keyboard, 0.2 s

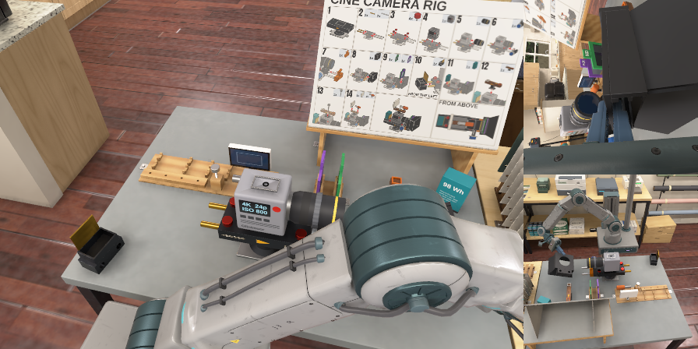R 306 609 399, -42 41 81, 40 88 -24, 6. Base. Camera 795, -2 71 71, 100 2 0

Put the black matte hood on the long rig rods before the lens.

> a1 r16 w19 k10 q10 l5 x6
